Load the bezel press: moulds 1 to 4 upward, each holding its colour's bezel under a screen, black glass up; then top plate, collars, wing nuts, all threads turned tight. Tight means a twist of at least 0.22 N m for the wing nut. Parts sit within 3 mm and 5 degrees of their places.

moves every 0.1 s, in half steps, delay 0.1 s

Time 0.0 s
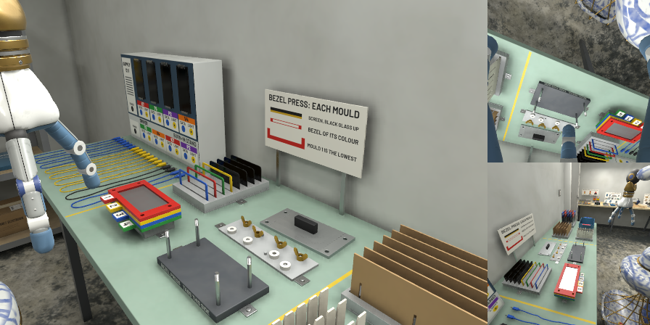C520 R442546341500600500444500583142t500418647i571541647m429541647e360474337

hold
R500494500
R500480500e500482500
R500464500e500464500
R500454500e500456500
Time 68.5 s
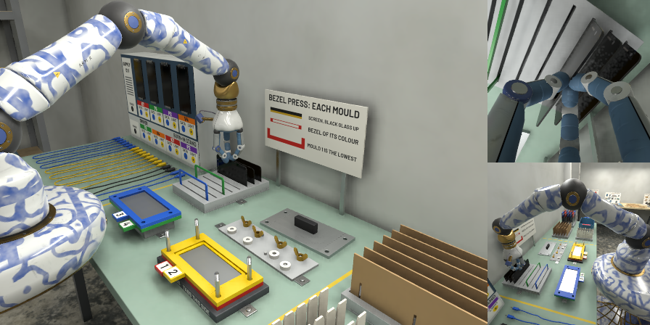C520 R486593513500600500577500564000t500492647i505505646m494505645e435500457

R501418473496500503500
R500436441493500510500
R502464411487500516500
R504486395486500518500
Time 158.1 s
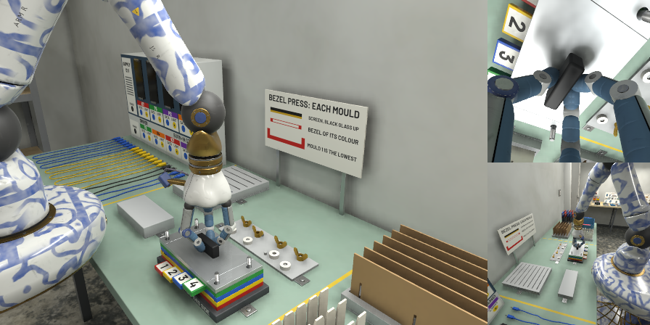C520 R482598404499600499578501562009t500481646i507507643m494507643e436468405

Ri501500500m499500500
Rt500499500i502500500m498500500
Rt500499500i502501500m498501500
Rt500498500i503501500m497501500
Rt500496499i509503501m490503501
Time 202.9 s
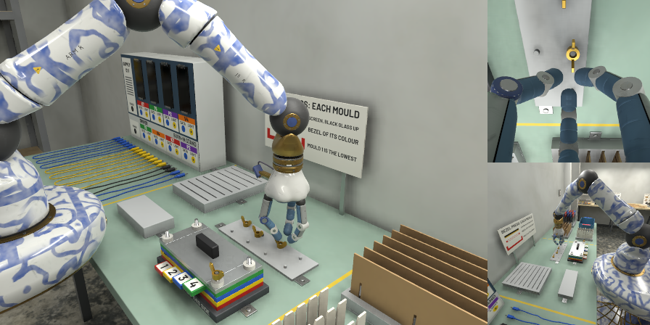C520 R521605421500600500599500517016t500484647i514508647m486508647e457491417

R503502504
hold
hold
hold
R500514500
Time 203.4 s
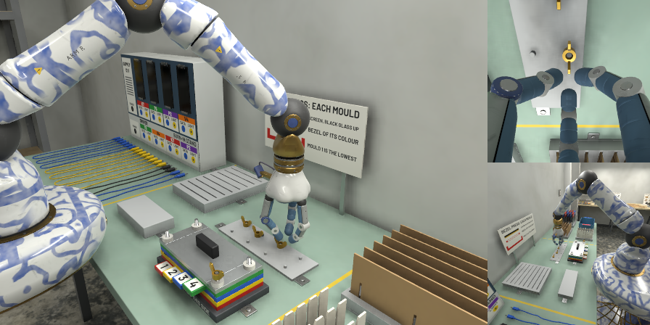C520 R521605422500600500599500517016t500484647i514508647m486508647e458491417

R500530500
R500528500
R500516500
hold
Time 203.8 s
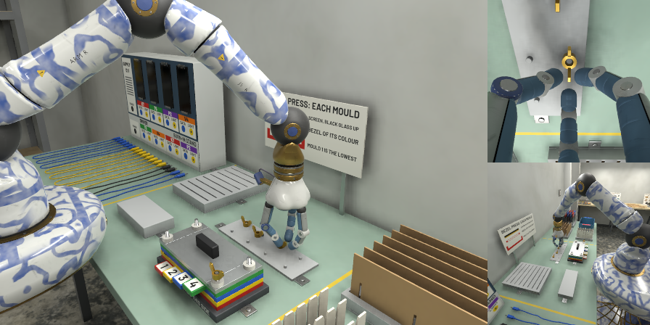C520 R521610422500600500599500517016t500484647i514508647m486508647e459494418

R500502500
hold
hold
Rt500503500i498499500m503498500
Rt500505500i496498500m505497500
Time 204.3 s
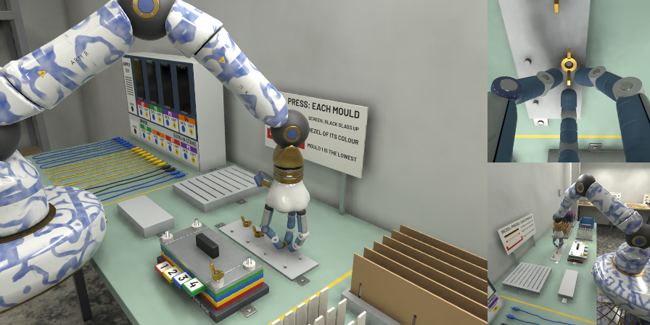C520 R521611422500600500599500517015t500484647i514508647m486508647e460494418

Rt500505500i496498500
Rt500505500i495498500m505497500
Rt500505500i495498500m505497500
Rt500505500i495497500m505497500
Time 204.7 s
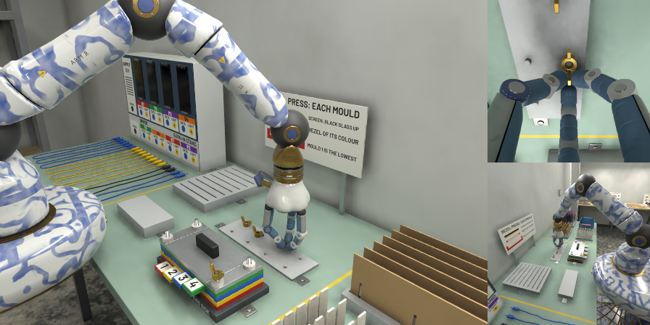C520 R521611422500600500599500517004t500491647i509506647m492505647e460494418

Rt500502499i497497498m503498498
Rt500505497i493495495m507496495
Rt500508494i489493492m510494492
hold
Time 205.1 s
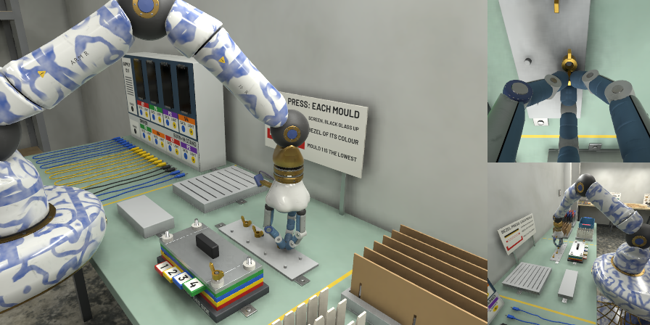C520 R521611422500600500599500517000t500492647i508505647m494503646e460494418

R498498499t500505497i494495496m505498497
R500484500i494495496m504498498
R499466497
R492440482
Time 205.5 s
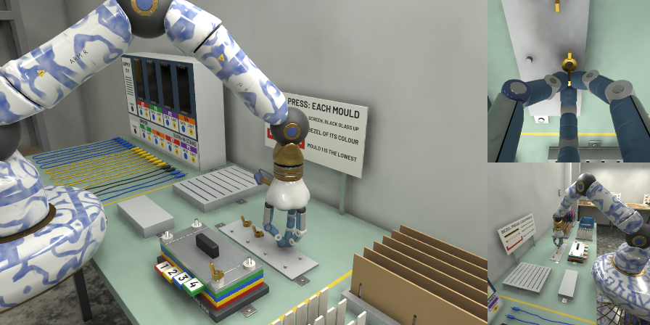C520 R521608422500600500599500517000t500492646i508505646m494503646e459494418

R484424462
R472438433
R461462411t500507496i492493494m506497496
R458474401t500508496i491493494m507496496
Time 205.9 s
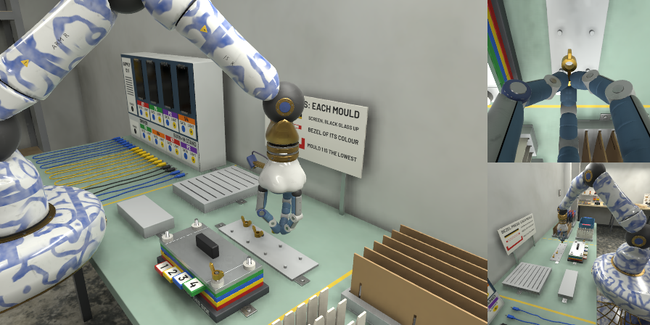C520 R517595411501600500599499517000t500492646i508505646m494503646e453484413

R460476401i491492494m508496496
R464480418i492493494m506497496
R474484439i491492494m507496496
R484490462i492493495m505498497
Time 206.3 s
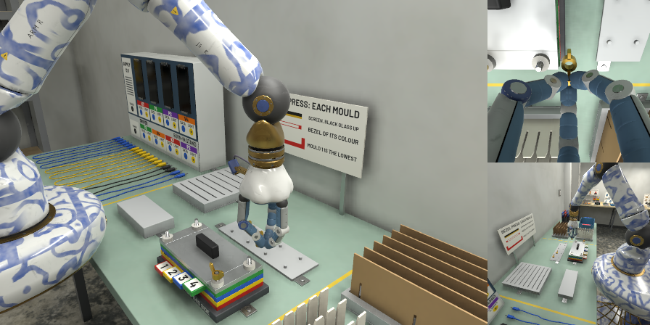C520 R508591392501600501599499517000t500492646i508504646m495503645e447476403

R492494480t500506497i494494496m503499498
R498498492
R498498495
Rm504498498
